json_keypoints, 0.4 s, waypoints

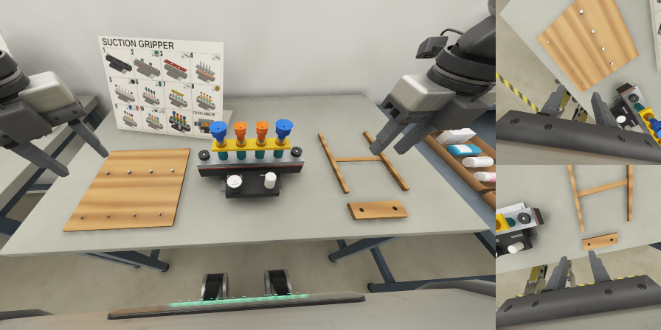R 316 -280 199, 1 1 -100, 0 -100 -1, 38. L 312 272 204, 0 0 -100, 64 -77 0, 51. Base. Head -3 52. Camera 115 -4 421, 61 -3 -79, -5 -100 0
{"right": {"points": [315.0, -280.7, 319.2, 316.0, -250.7, 199.5, 316.2, -309.0, 199.0]}, "left": {"points": [312.2, 272.8, 324.3, 335.2, 244.9, 204.5, 289.7, 299.5, 204.1]}, "base": [0.0, 0.0, 0.000], "head": [-0.053, 0.909]}

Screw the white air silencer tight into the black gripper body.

{"right": {"points": [309.3, -325.8, 323.2, 311.5, -296.5, 203.3, 311.8, -354.9, 203.2]}, "left": {"points": [312.1, 272.6, 324.2, 335.1, 245.3, 204.2, 289.8, 300.0, 204.1]}, "base": [0.2, -0.2, -0.001], "head": [-0.053, 0.908]}
